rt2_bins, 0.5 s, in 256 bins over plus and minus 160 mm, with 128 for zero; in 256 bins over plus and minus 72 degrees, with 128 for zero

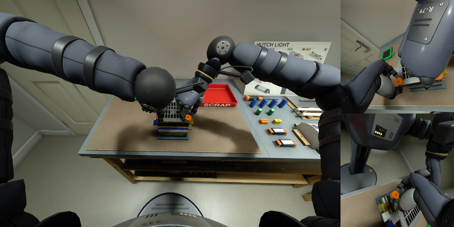R 396 -65 153, 1 1 -100, -61 79 1, 10, tips 17 30 124, 16 64 125, 7 45 62, -10 43 56, -22 42 51. L 398 40 153, 0 -1 -100, -96 -30 0, 10, tips 14 -29 124, 15 -63 125, 6 -44 62, -10 -42 57, -22 -42 51. Base. Head 0 48. Camera 129 -1 466, 67 0 -74, 0 -100 0

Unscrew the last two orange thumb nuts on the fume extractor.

0 128 128 129 129 128 187 226 128 116 131 126 138 131 128 128 128 128 128 128 128 128 128 128 128 129 128 128 186 226 125 139 131 127 118 131 128 128 128 128 128 128 128 128 128 128 128 128 128 128
